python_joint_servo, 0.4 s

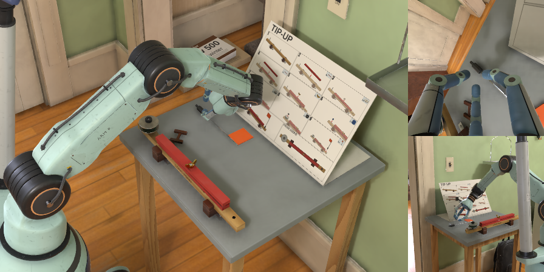R joints -16 41 78 50 62 60, 498 330 55, -20 68 -71, 19 -68 -71, 27, tips 0 -21 147, 19 11 146, -19 11 147. Torso joints 145. Base. Camera 1 -1025 1274, 24 69 -68, 94 -33 0
arm.servo_j([-0.271, 0.720, 1.370, 0.866, 1.075, 1.040])
arm.gripper.move(0.027)
arm.move_thumb(0.000, -0.021, 0.147)
arm.move_index(0.019, 0.011, 0.146)
arm.move_middle(-0.019, 0.011, 0.147)
torso.move(0.145)
base.move(0.000, 0.000, 0.000)

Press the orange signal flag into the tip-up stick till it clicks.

arm.servo_j([-0.278, 0.725, 1.372, 0.871, 1.063, 1.039])
arm.move_index(0.018, 0.011, 0.147)
arm.move_middle(-0.018, 0.011, 0.147)
